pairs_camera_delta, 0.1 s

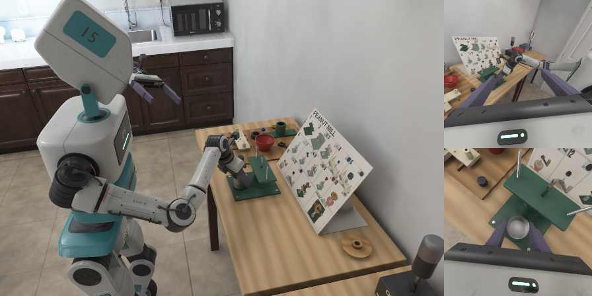R 78 126 1395, 37 55 75, 67 39 -62, 54. L -226 -190 1363, 64 60 -49, -65 8 -75, 128. Base. Camera 924, -3 -83 -56

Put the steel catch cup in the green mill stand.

R: position x=+0 y=+1 z=+1 rotation rx=-0.1 ry=+0.0 rz=+0.1 grip=+14 | L: position x=+0 y=+0 z=+0
